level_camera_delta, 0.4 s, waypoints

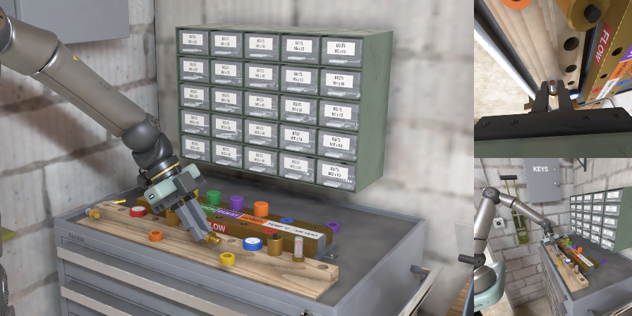R -68 451 1043, 52 82 -23, 62 -18 76, 13. Camera 493, 0 28 96, 100 0 0

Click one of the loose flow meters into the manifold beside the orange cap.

R508493506518506504495
